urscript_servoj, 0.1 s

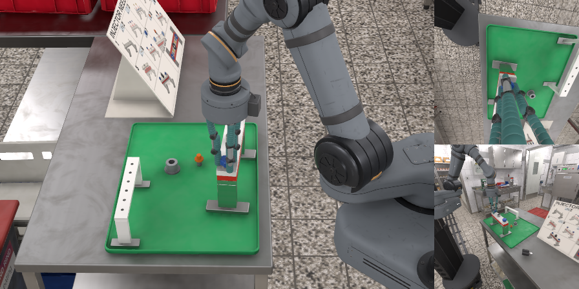R joints -53 58 24 118 -11 43 166, 474 95 146, 1 0 -100, 5 100 0, 25. Torso joints 861. Camera -259 906 1090, 53 -56 -63, -74 -67 -3
servoj([-0.9261, 1.0197, 0.4247, 2.0636, -0.2003, 0.7527, 2.9044])
rq_move(206)
set_torso([0.861])

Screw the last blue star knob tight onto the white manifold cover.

servoj([-0.9197, 1.0217, 0.4180, 2.0763, -0.1842, 0.7403, 2.8546])
rq_move(182)
